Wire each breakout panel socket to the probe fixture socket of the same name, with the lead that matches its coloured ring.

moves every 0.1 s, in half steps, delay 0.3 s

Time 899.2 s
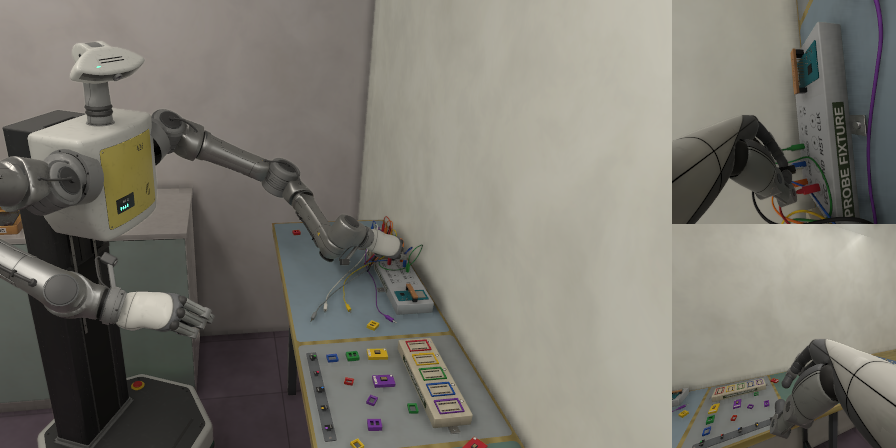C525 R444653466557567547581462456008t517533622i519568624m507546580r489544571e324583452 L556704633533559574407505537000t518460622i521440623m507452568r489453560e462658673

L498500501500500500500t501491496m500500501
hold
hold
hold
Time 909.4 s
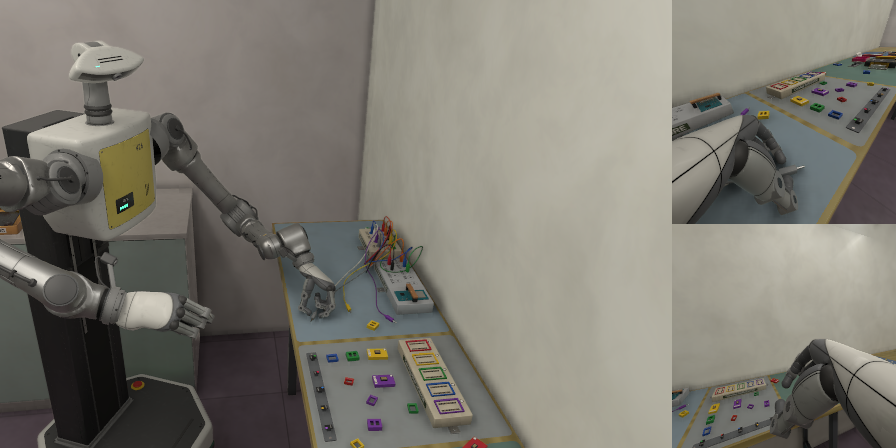C525 R444653466557567547581462456008t517533622i519568624m507546580r489544571e324584452 L497723575487587453404500527009t517468622i518432624m507453580r489457571e427696676

hold
Lt500499500i500501500
Lt501496500i501504500
hold
Lt500496500i500504500
Lt501496501i500504501
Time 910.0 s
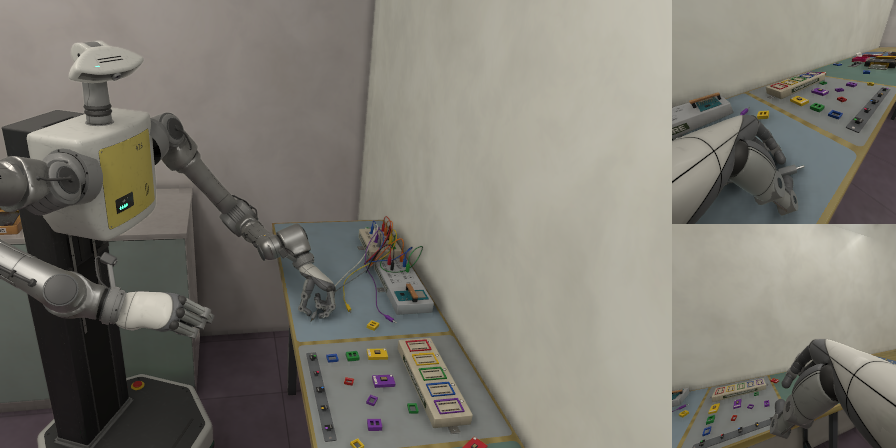C525 R444653466557567547581462456008t517533622i519568624m507546580r489544571e324584452 L497723575487587453404500527009t517467622i518432623m507453580r489457571e427696676

Li500504501
L497500502t500496500i500505500
Lt500498500i500506500
Lt501491497i502509496m500500499r500500499
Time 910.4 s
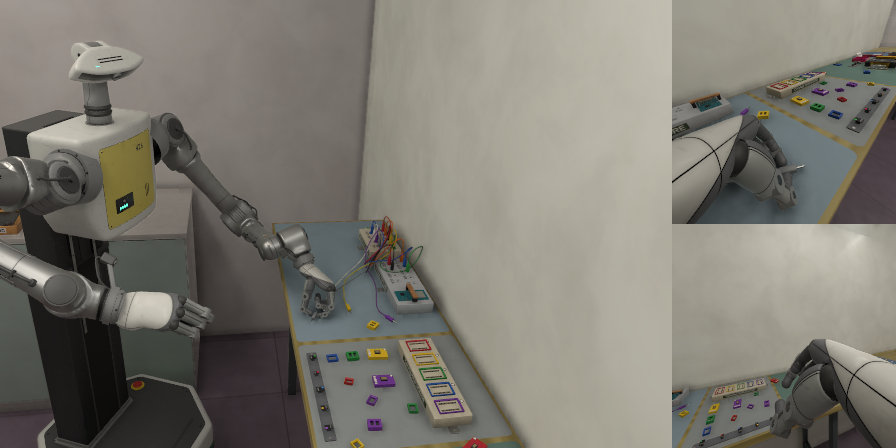C525 R444653466557567547581462456008t517533622i519568624m507546580r489544571e324584452 L497723575488587453404501526001t518462622i519437624m507453580r489457571e427696676

Lt502483492i504516490m500500496r500500497
Lt503476488i505522485r500500497
L498492501t503476489i505520486m500500496r500500497
L498482501t502481492i503515491m500500497r500500497
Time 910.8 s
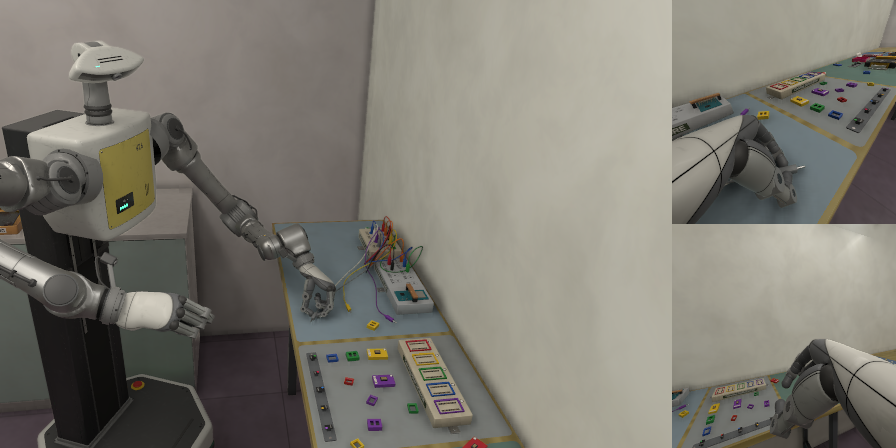C525 R444654466557567547581462456008t517533622i519568624m507546580r489544571e324584452 L497723575488587453404501527000t518461622i519439624m507453580r489457571e427696676

L500474503t501486495i502512494m500500497r500500497
L500470503t501490497i501509496m500500497r500500497
L498466501t501490496m500500497r500499497
L498470501t501490496i502509495m500500497r500499497
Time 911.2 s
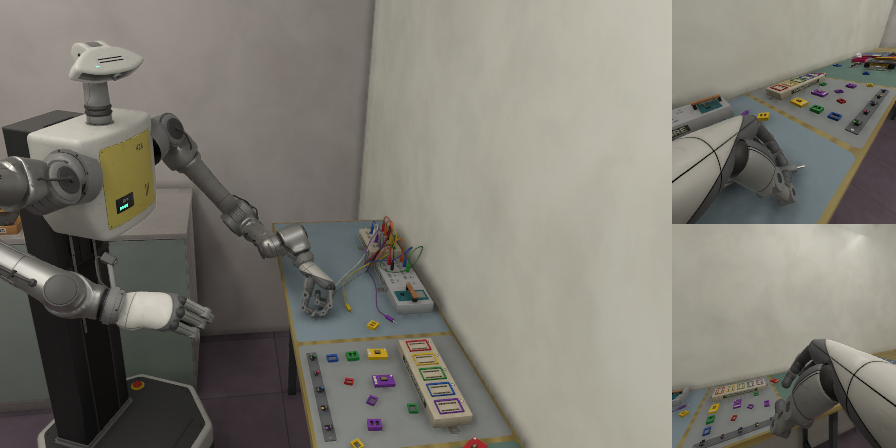C525 R444654466557567547581462456008t517533622i519568624m507546580r489544571e324584452 L497721574488587453404501527000t518460622i520440623m507453574r489456566e428696676

L500482503t501489496m500500497r500499497
Lt501489496m500499497r500499498
Lt501490496
L497498502t501490496r500498499
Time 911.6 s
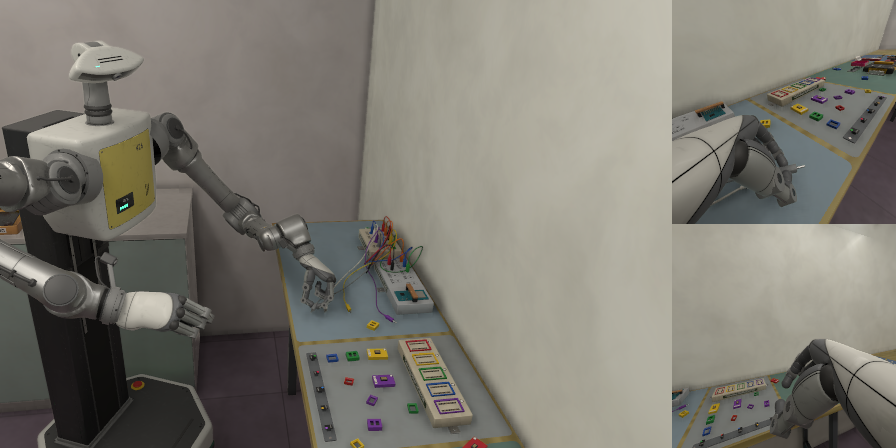C525 R444653466557567547581462456008t517533622i519568624m507546580r489544571e324584452 L497715575487587453404500526000t518460622i519439623m507453570r489455562e430694677

L498492504t501490496m500499499
L506464508508500497500t501490496
L513432513515500493500t501490496
L523410520525500490500t501488496i502510495
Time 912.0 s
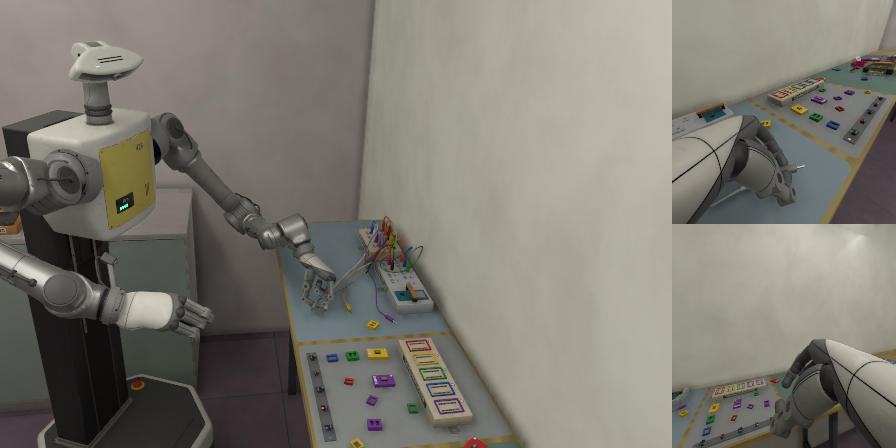C525 R444653466557567547581462456008t517533622i519568624m507546580r489544571e324584452 L497714575487587453404500527000t518460622i519439623m507452568r489453560e430694677

L536402525534500488500t501486494i502513493e584426490
L549412533540500486500t501484493i502515491e585414488
L561426541543500484500t502482492i503517490
L569448545546500481500t502480491i501519488
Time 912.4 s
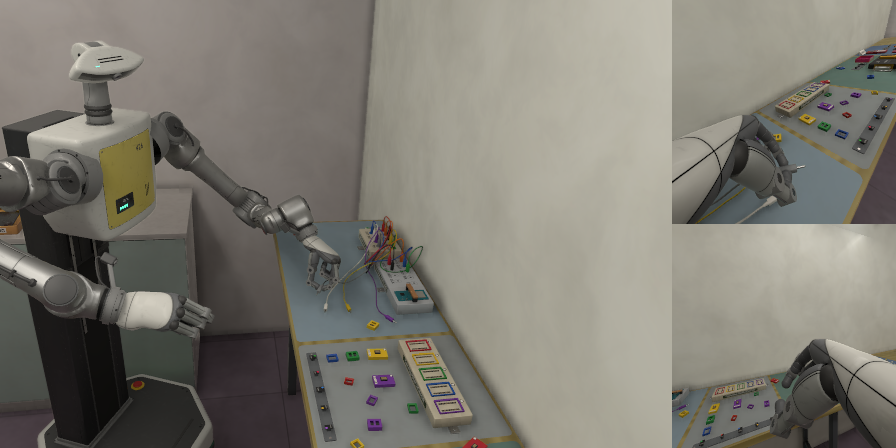C525 R444653466557567547581462456008t517533622i519568624m507546580r489544571e324584452 L501699578493594466404503527000t518460622i520439623m507451567r489453560e438688676

L573468547548500480500t503477489i499520487
L573484547548500480500t503480491i502518489
L574494546548500480500t503477490i504520488
L576498547548500480500t503477490
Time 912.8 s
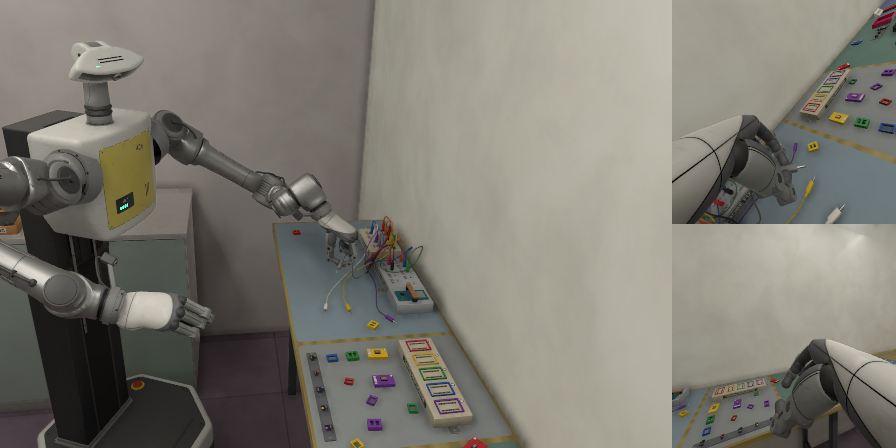C525 R444653466557567547581462456008t517533622i519568624m507546580r489544571e324583452 L516686588506600498404506528000t518460622i521440623m507451567r489453560e454670674

L576500547548500480500t503477490
L577502549546500481500t503478489
L578504550545500480500t503478489e520466474
L582504552545500480500t503478489e517468474
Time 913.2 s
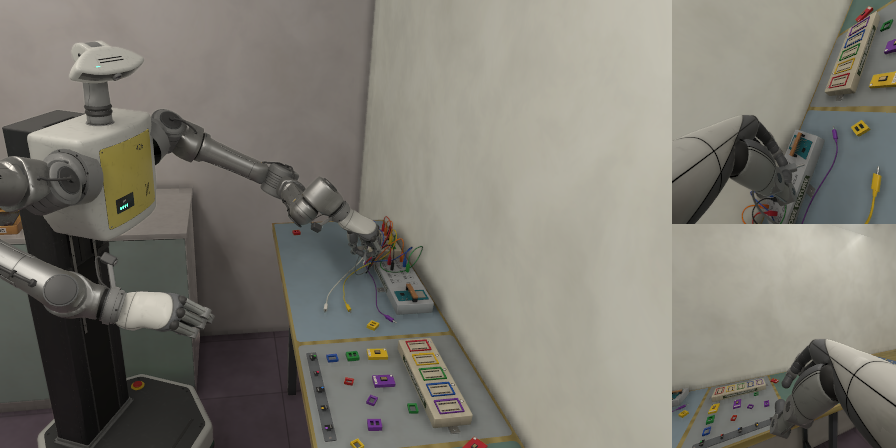C525 R444653466557567547581462456008t517533622i519568624m507546580r489544571e324583452 L533685599520592534405509531000t518459622i519440623m507451567r489453560e462659670

L585508555543500481500t503478489
L585524555540502483500t503478489
L582544552536502484500t503478489
L564566541526502487500t503478489
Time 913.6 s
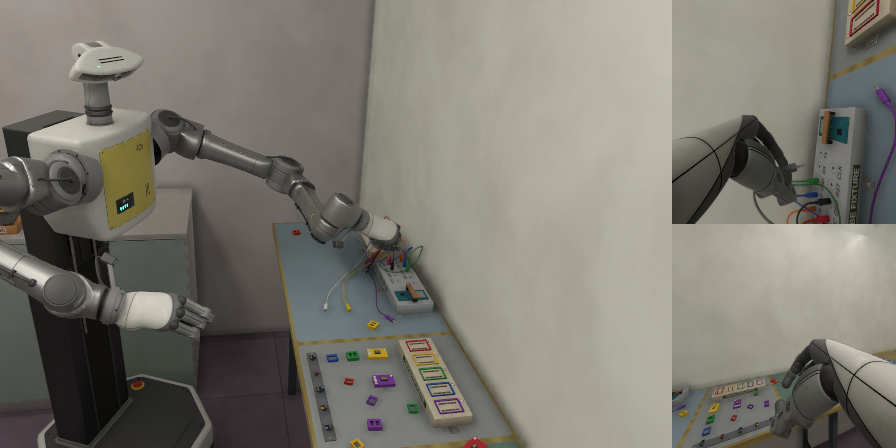C525 R444653466557567547581462456008t517533622i519568624m507546580r489544571e324583452 L552684611531571563406511533000t518460622i519440623m507451567r489453560e466651665

L538582526515502490500t503478489
L516572513t503478489
L501550504t503477489
L496532501t503477489
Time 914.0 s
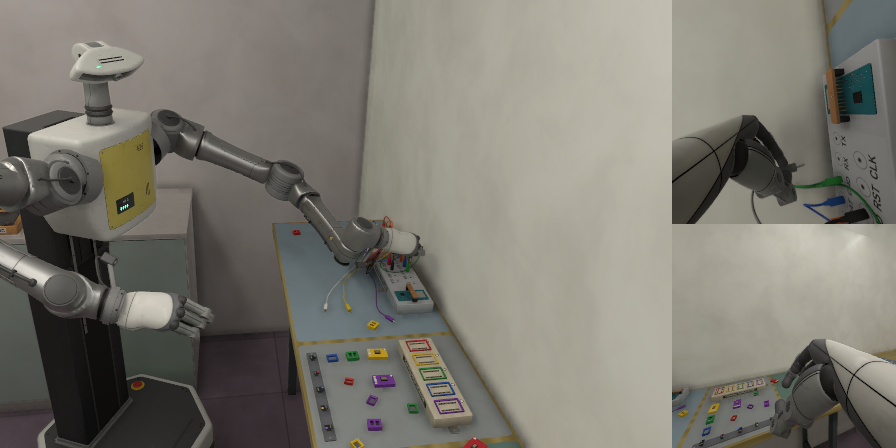C525 R445653466557567547581462456008t517533622i519568624m507546580r489544571e324583452 L568694622536551578407511535000t518460622i519440623m507451567r489453560e466652655

L497522502t502482492i503516491
L497512502500502500500t501488495i502511495m500500499r500500499
Lt501490496i501509496
Lt501490496
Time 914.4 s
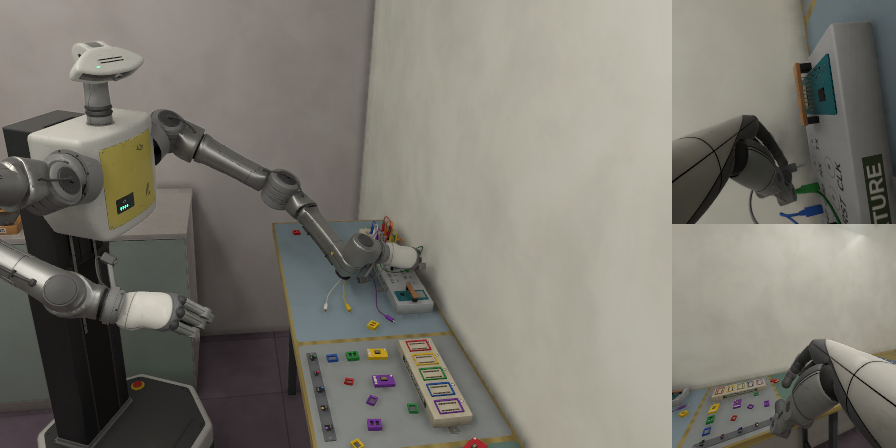C525 R444653466557567547581462456008t517533622i519568624m507546580r489544571e324583452 L570704623538549579408512536000t518459622i519440623m507451567r489453560e464658650

Lt501490496m500500501
hold
L498500501498502501500
L497502500500508503500
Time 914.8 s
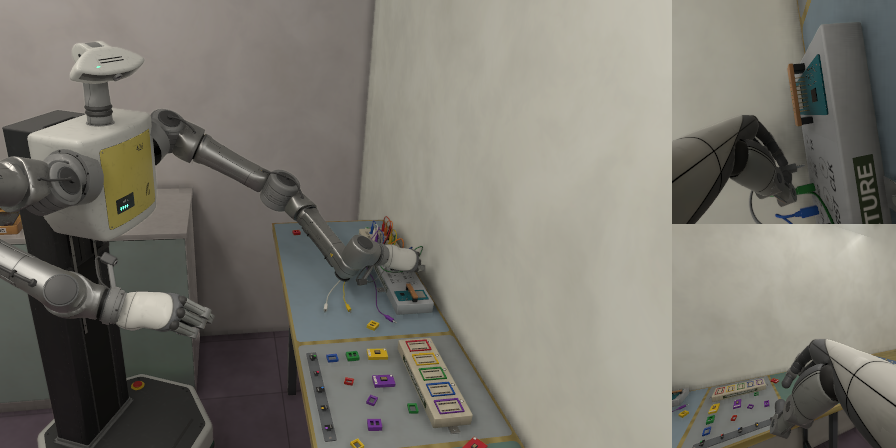C525 R444653466557567547581462456008t517533622i519568624m507546580r489544571e324583452 L570705623538549578408512537000t518460622i519439623m507451567r489453559e464658650

L496504501501514504500e503494520
L495506504
L498504504t501488496i502510495r500500501
L498506501t501489496i502509495
L498506501t501490496
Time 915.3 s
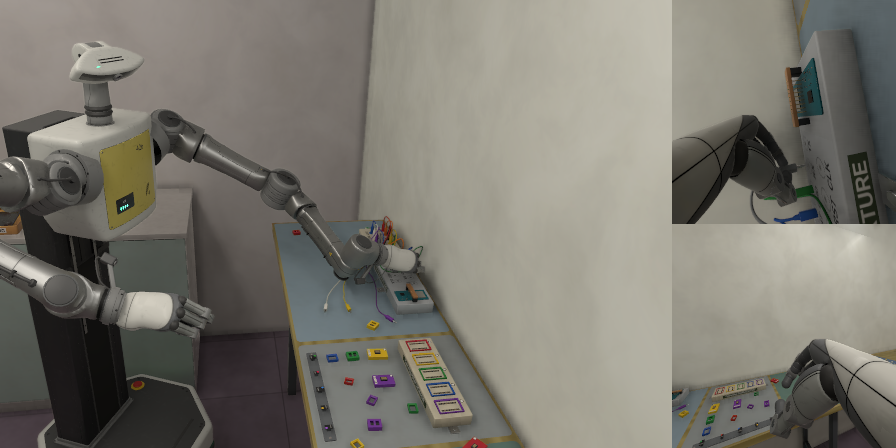C525 R444653466557567548581462456008t517533622i519568624m507546580r489544571e324583452 L569706622541550576410510542000t518460622i519439623m507451567r489453559e464658653

L497508502t501490496
L498506504t501490496
hold
hold
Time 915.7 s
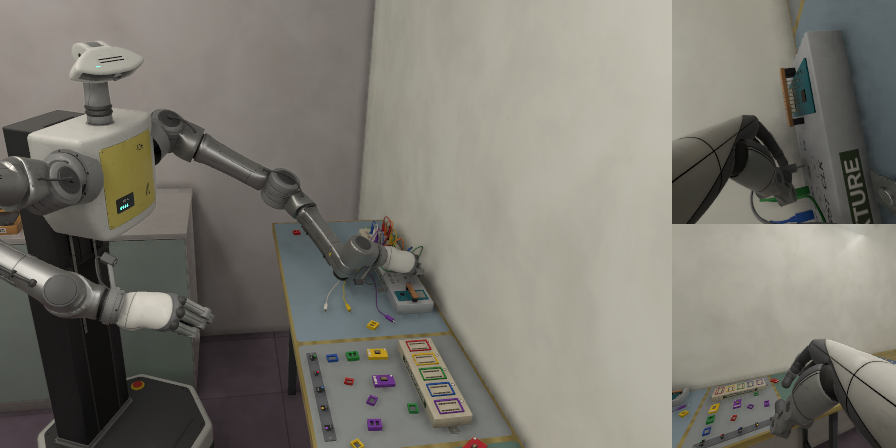C525 R444654466557567548581462456008t517533622i519568624m507546580r489544571e324583452 L570708622542550576410510543000t518460622i519439623m507451568r489453560e464658653

L498508504499502498500t502486495i502513494
L499514506498502497500t502484493i503515492
L501514507496500495500t502482492i503517491
L499516508t502480491i501519488
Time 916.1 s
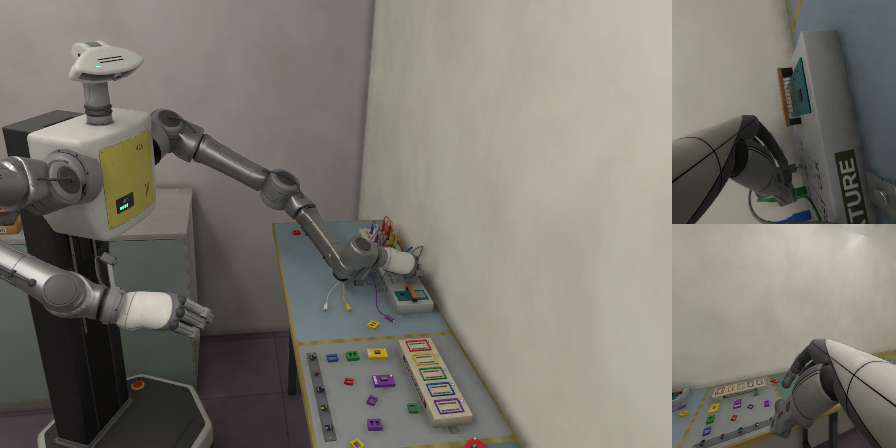C525 R444653466557567547581462456008t517533622i519568624m507546580r489544571e324583452 L570708622542550576410510543000t518460622i519439623m507451568r489453560e463659652

L498522507499500498500t503478490i499521487
L499524506t503478490
Lt503478490i504520488
L499514506t503477490
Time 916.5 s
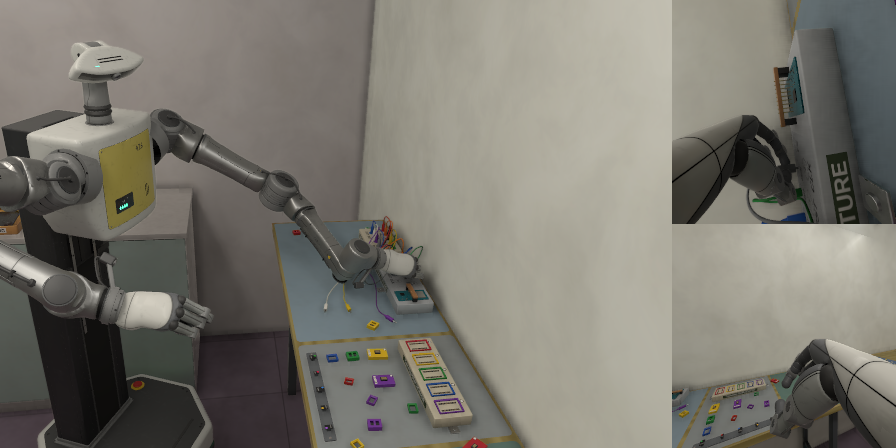C525 R444653466557567547581462456008t517533622i519568624m507546580r489544571e324583452 L570711623544550575411513543000t518459621i521439623m507451568r489453560e463660652

Lt503478490
L501512507t503478490
Lt503478490
Lt503478490
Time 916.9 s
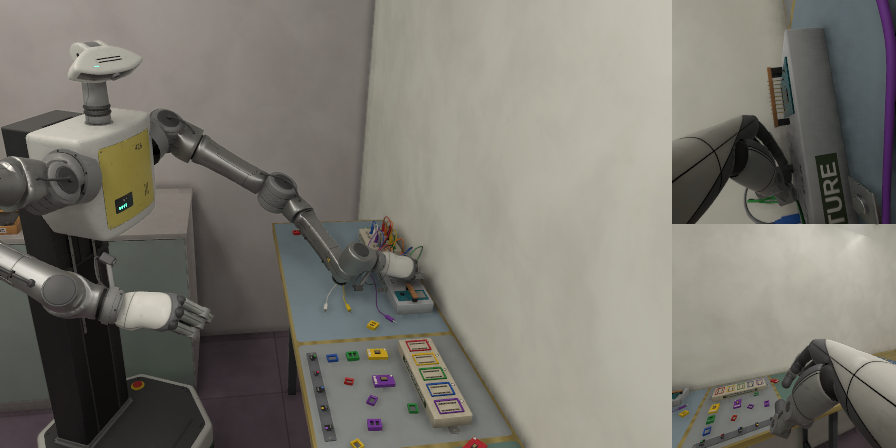C525 R444653466557567548581462456008t517533622i519568624m507546580r489544571e324584452 L570712623544550575411514543000t518459621i519439623m507451568r489453560e462661651

L499512506t503478490
L499514506t503478490
L499516506t503478490
L498516504t503478490
L498512504t503478490
L497504502502500503500t503478490
L496494498502500506500t503478490
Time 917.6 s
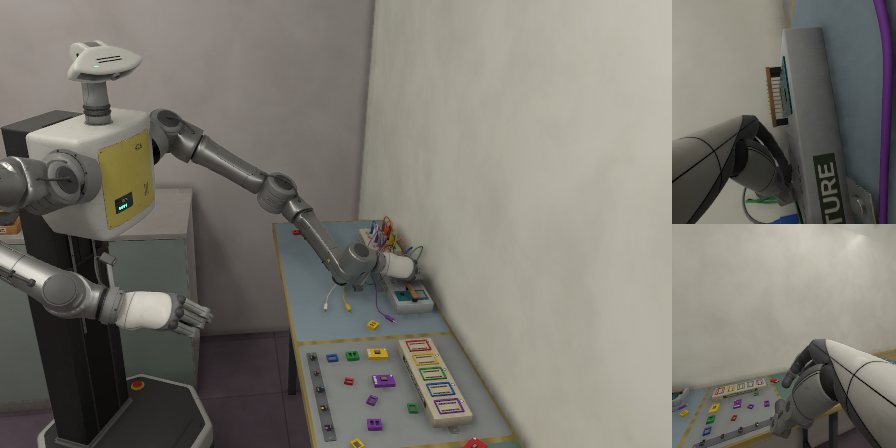C525 R444653466557567547581462456008t517533622i519568624m507546580r489544571e324584452 L570713623544550575411514543000t518460621i519440623m507451568r489453560e462662650

L496492498501500504500t503478490
L496490498501500502500t503478490
Lt503478490
Lt503478490
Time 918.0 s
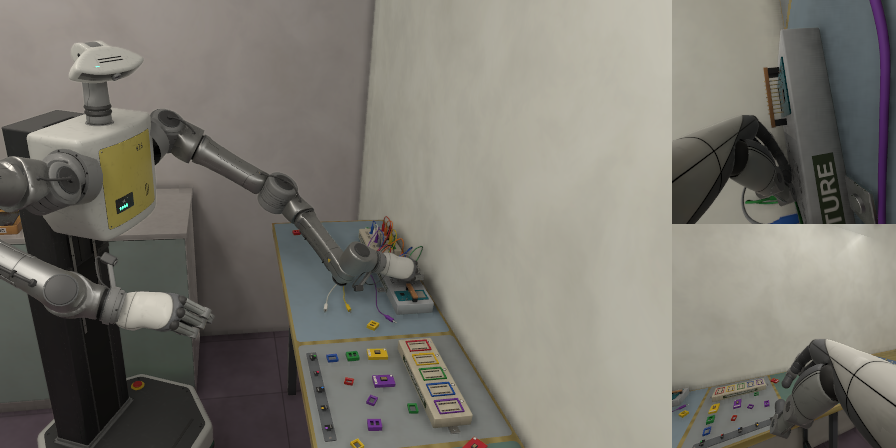C525 R445654466557567547581462456008t517533622i519568624m507546580r489544571e324584452 L570713623543550575411511543000t518460621i519440623m507451568r489453560e462661651

Lt503478489
Lt503478489
Lt502483492i503516491
L496496501t501494498i501506498
L496500501t500501500i501500500
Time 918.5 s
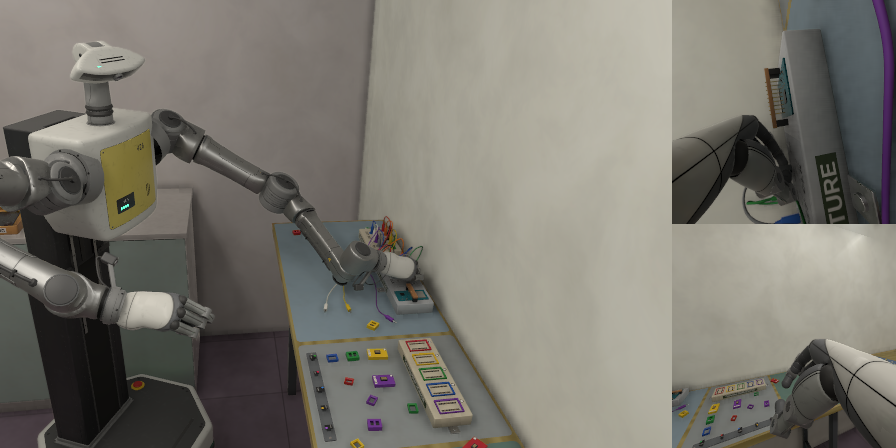C525 R445653466557567547581462456008t517533622i519568624m507546580r489544571e324583452 L570713622542550575411510543000t518459622i520439623m507451568r489453560e462661651

Li501500500
L496494498i500500499
L488468484t500501500i500500499
L479440471498500501500t500503500i500498499e515472509
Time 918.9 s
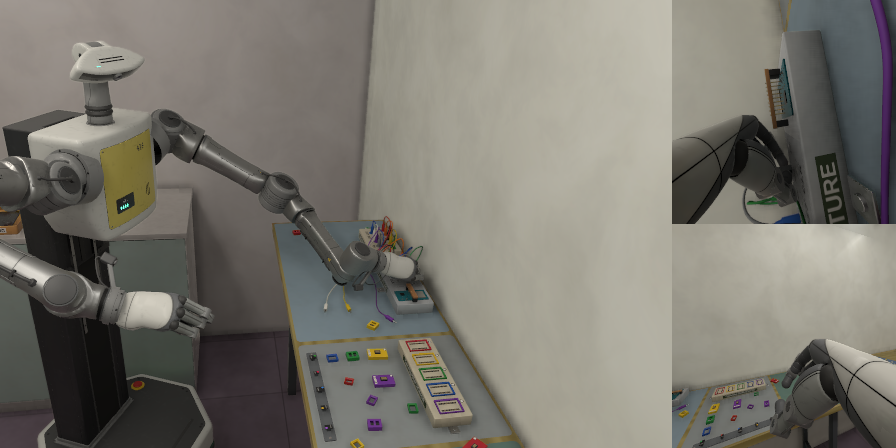C525 R444653466557567547581462456008t517533622i519568624m507546580r489544571e324583452 L570712622543550576411511544001t518461622i520438624m507451568r489453560e462661651

L472420458487498506500i499496500m500501502r500501502
L467412455472496510500m500502507r500502506
L456420464460494514500t500501500m500502508r500503507
L443436476454494516500t500502500i500498500m500501508r500502507
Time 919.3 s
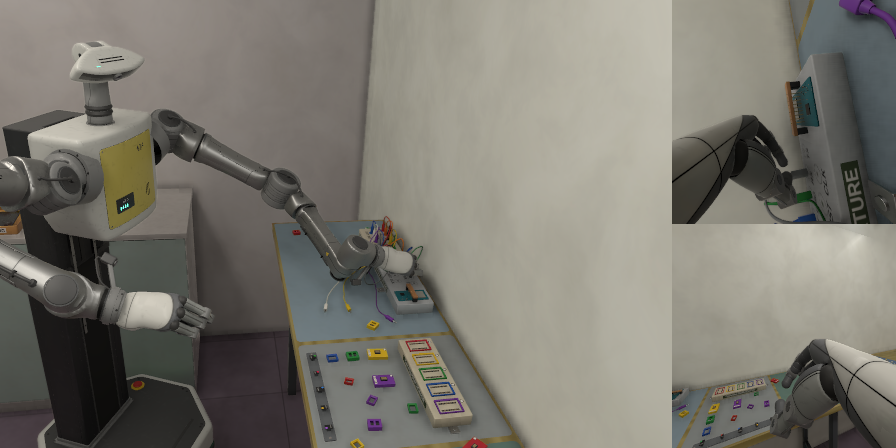C525 R444653466557567548581462456008t517533622i519568624m507546580r489544571e324583452 L566702616542554573410511543004t517463622i519436623m507451568r489453561e465656654

L432460485450494517500t499503500i499497500m500500505r500501505e495498555
L426482490448494518500
L425496493448492518500m499499502
L428502496448492518500r500500501
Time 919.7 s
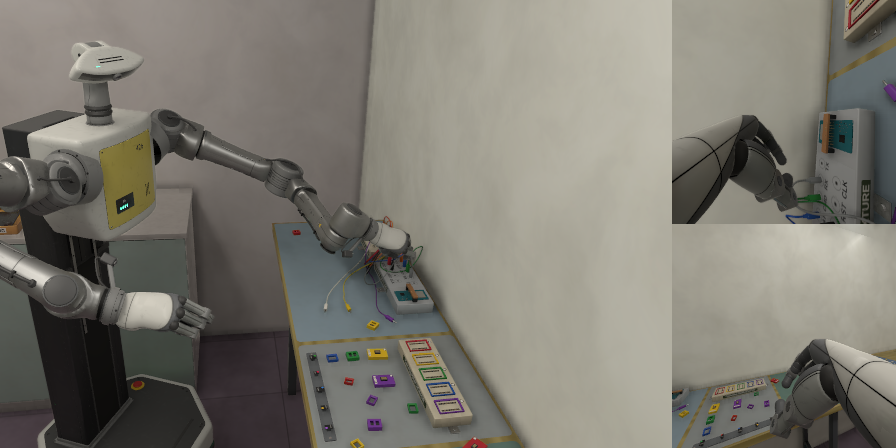C525 R444654466557567548581462456008t517533622i519568624m507546580r489544571e324583452 L556690608534576556408514537006t517465622i519433623m507454577r489456569e466653662

L429504498447494519500m500500501
L428506499447494519500e464540554
L428508499447494519500e458542554
L426512497447494519500
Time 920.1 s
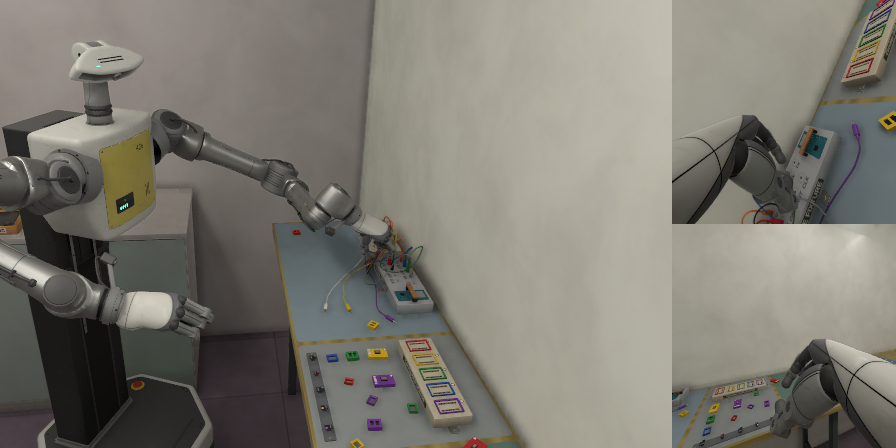C525 R444653466557567548581462456008t517533622i519568624m507546580r489544571e324583452 L538690605519596518405514526009t517467622i518431624m507453580r489457571e459660678

L428518496447494519500
L427526494448494518500
L427538492450494517500
L433552489452494517500
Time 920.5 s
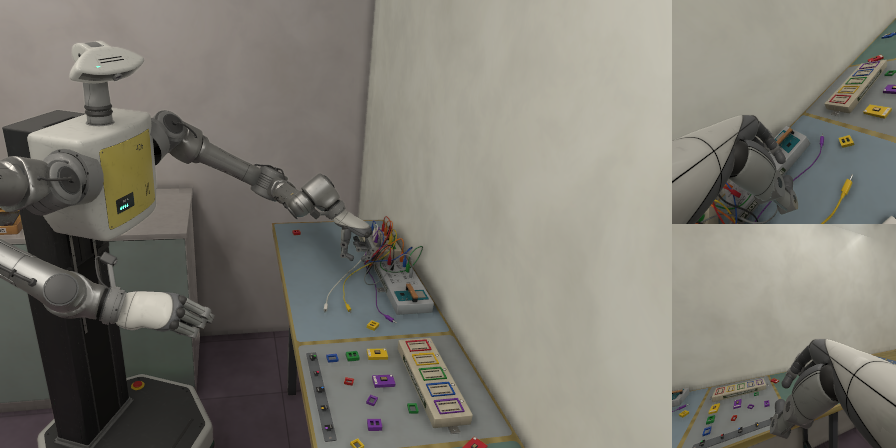C525 R444653466557567548581462456008t517533622i519568624m507546580r489544571e324583452 L523692602507599485402510519009t517467622i518431624m507453580r489457571e451668687

L450566489458496515500
L466574489466496512500
L483572491478498507500
L494560492490498503500e473524491
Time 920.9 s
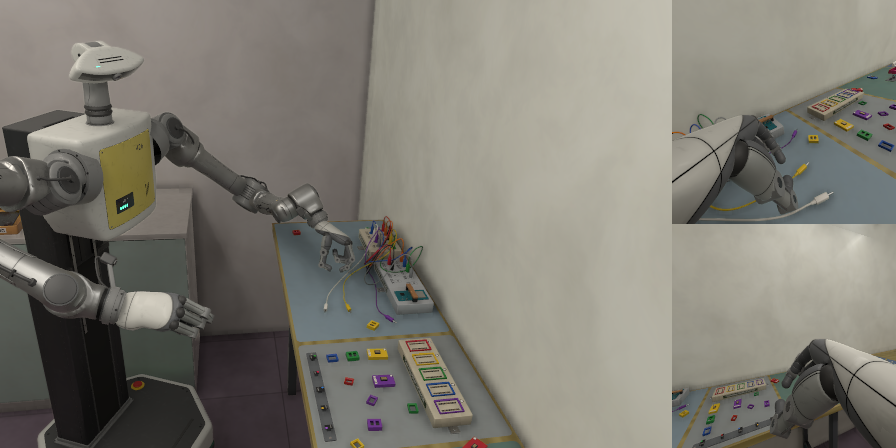C525 R444653466557567548581462456008t517533622i519568624m507546580r489544571e324584452 L507703598496585448401502512009t517467622i518431624m507453580r489457571e431686694

L498534497496500501500e489510493
Le498504497
hold
hold
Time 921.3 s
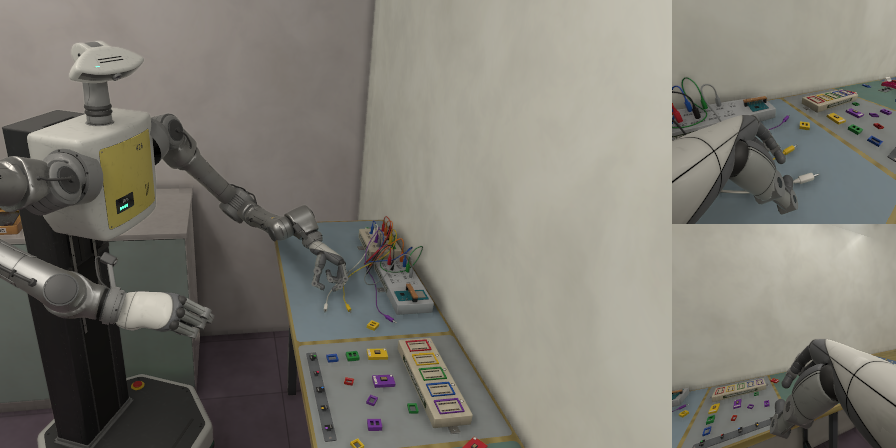C525 R444654466557567547581462456008t517533622i519568624m507546580r489544571e324584452 L505715595493579439401499510009t517467622i518431624m507453580r489457571e423692693

L498504484500498500500
L498514468502496499500
L496520463502494499500
L495522465500494500500
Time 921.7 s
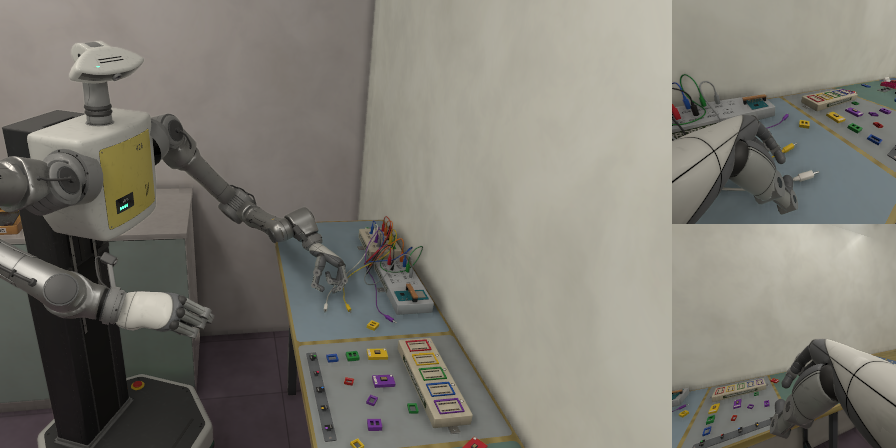C525 R444653466557567547581462456008t517533622i519568624m507546580r489544571e324584452 L505715595493579439401500510009t517467622i518431624m507453580r489457571e423693693

L497522477
L497518487
L498514497
L497508500
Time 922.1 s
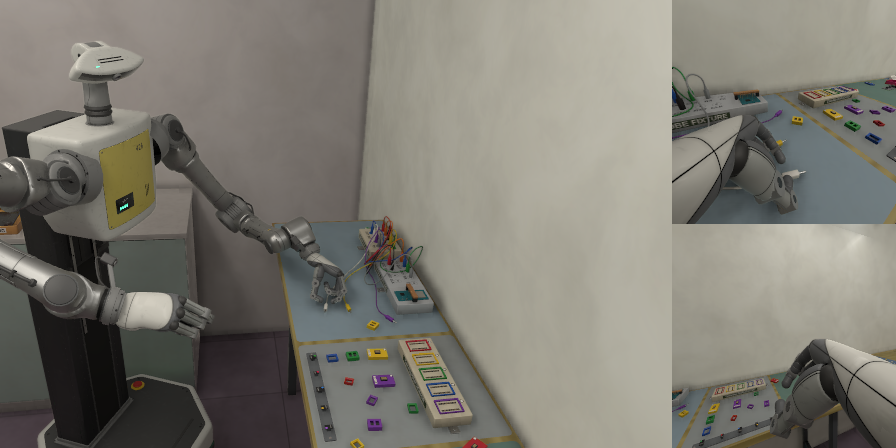C525 R444654466557567547581462456008t517533622i519568624m507546580r489544571e324584452 L505720587495579439400499507009t517467622i518431624m507453580r489457571e422697685

L498504501
hold
hold
hold
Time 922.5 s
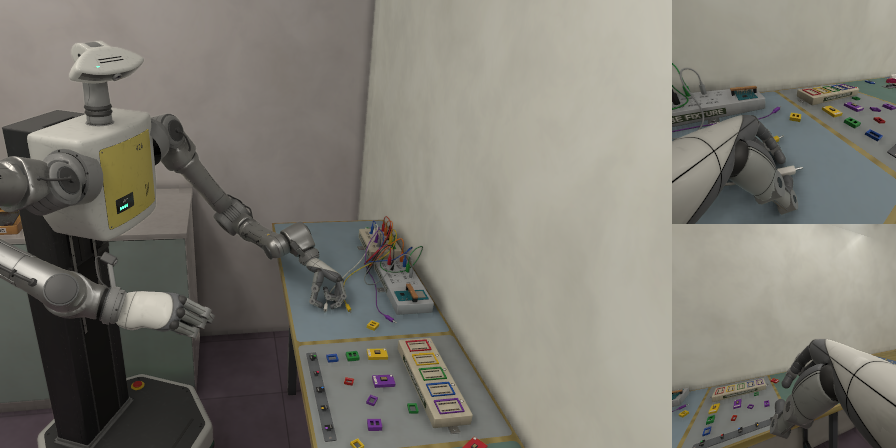C525 R444653466557567547581462456008t517533622i519568624m507546580r489544571e324584452 L504723586496579439400500507009t517467622i518431623m507453580r489457571e421699682

Lt500497500i500503500
Lt501496500i501504500
Li501504500
Lt500496500i500504500
Lt501496500i500504500
Li500504500
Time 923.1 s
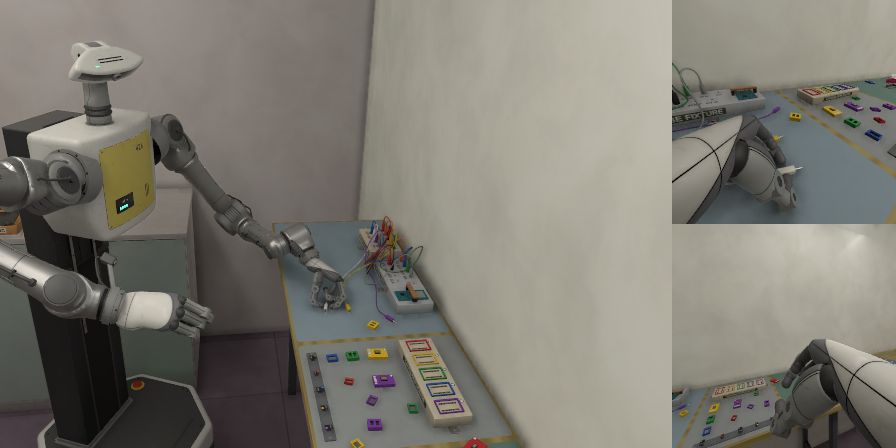C525 R444654466557567547581462456008t517533622i519568624m507546580r489544571e324584452 L504723586496579439400500507005t517464622i519434623m507453580r489457571e421699682

Lt501496500i501504500
Lt500497499i500503499
L498500501t501488496i502511494m500500498r500500497
Lt502480491i504519488m500500496
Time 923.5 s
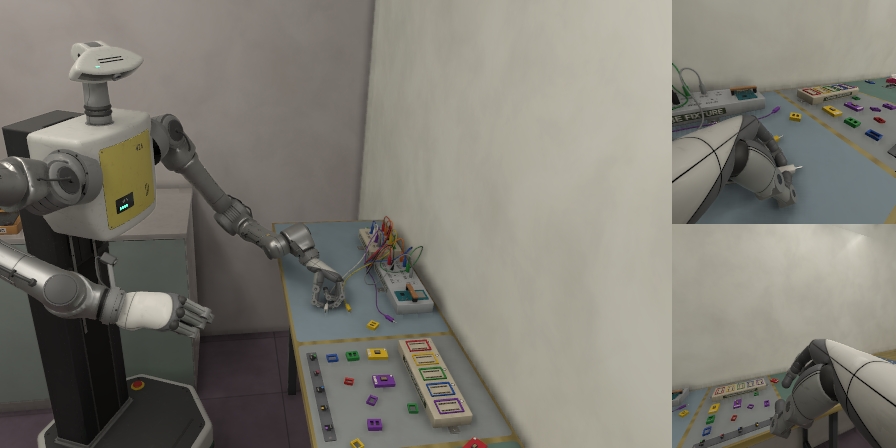C525 R444654466557567547581462456008t517533622i519568624m507546580r489544571e324584452 L505723586496579439400500507000t518461622i519437624m507453580r489457571e421699682

L500496503t502480491r500500497
L500488503t501486494i503513493m500500497r500500497
L498478501t500492497i501508496m500500497r500500497
L498470501t500492497i501508496m500500497r500500497
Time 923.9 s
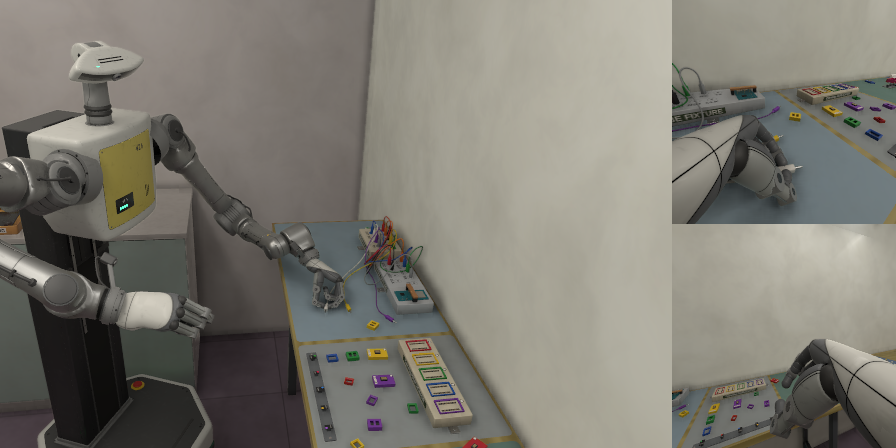C525 R444654466557567547581462456008t517533622i519568624m507546580r489544571e324584452 L504723586496579439400499507000t518459621i519439623m507453576r489457568e421699682

L498466501t500492497m500500497r500499497
L500468503t501491497m500500497r500499497
L500476503
L498488501t501491497m500500497r500499498
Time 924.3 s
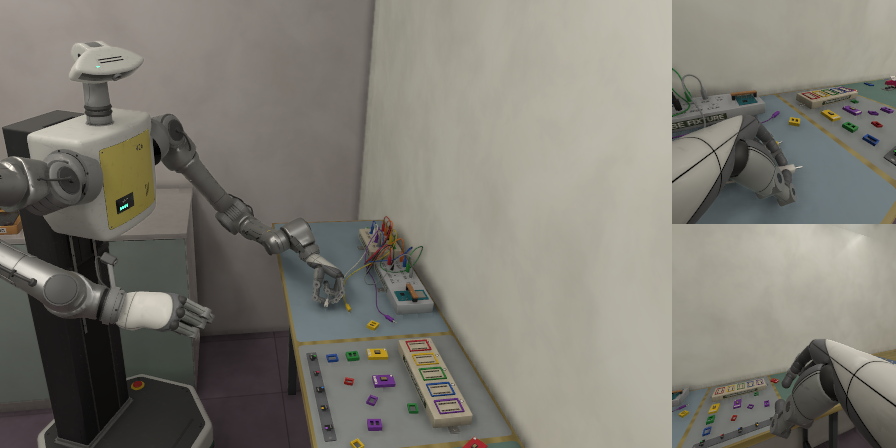C525 R444653466557567547581462456008t517533622i519568624m507546580r489544571e324584452 L505718586496579439400500507000t518460621i519439623m507453573r489456565e422698683

hold
hold
Lt501491497m500499499r500499499
L502480506505500496500t500491497m500498499
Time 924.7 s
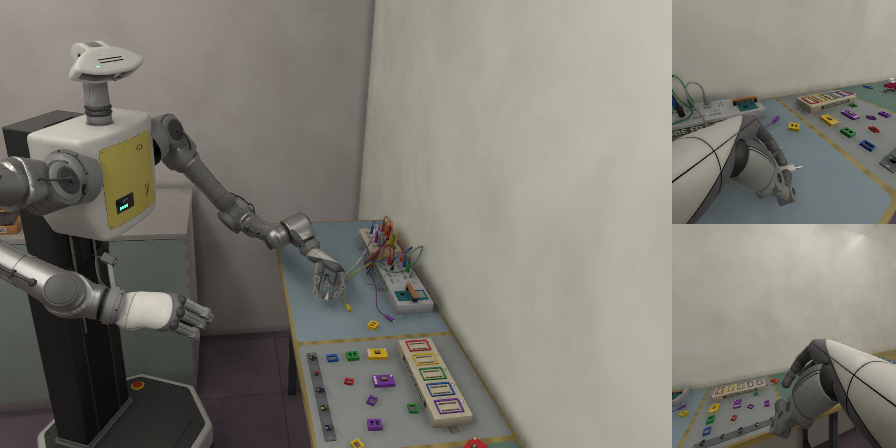C525 R444653466557567547581462456008t517533622i519568624m507546580r489544571e324584452 L505714586496579439400500507000t518460622i519439623m507453569r489455561e424697683

L507450509513502494500t500491496e539470507
L516428513523504494500t500491496
L521416517533504494500t501489496i502510495
L529416520541506490500t501487495i502513494
L537424524545508490500t501484493i503515492
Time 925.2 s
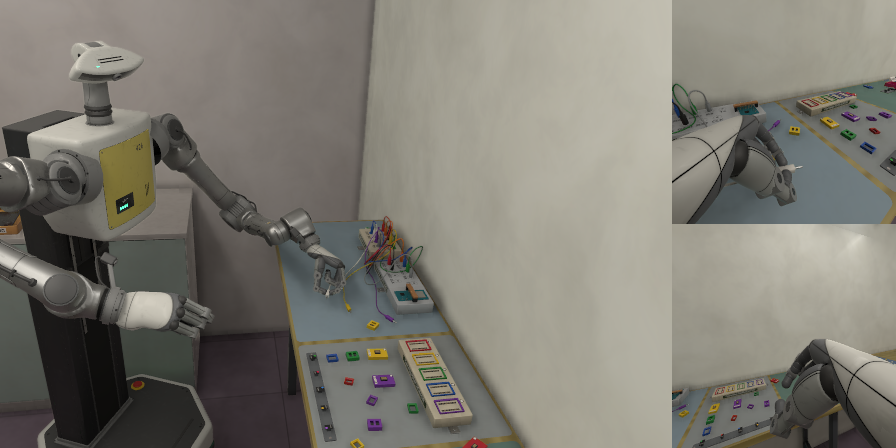C525 R444653466557567547581462456008t517533622i519568624m507546580r489544571e324584452 L506708587497583444400502508000t518460621i519439623m507451568r489454561e431691684

L545438531548508490500t502482492i504517491
L549452535548508490500t502480491i504519489
L551464536548508487500t502479490i504519488
L554476539548506487500t501483493i503515492r500499499
